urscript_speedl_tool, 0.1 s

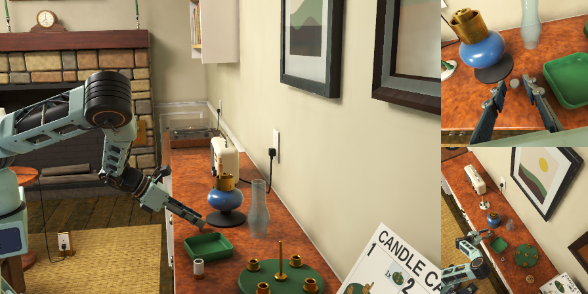R -86 498 1142, 76 61 21, 28 -2 -96, 41. Camera 542, -1 24 97, 100 3 0

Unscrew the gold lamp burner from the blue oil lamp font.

speedl(in_tool([0.055, -0.008, -0.042, 0.28, 0.09, -0.20]), a=5)
rq_move(180)
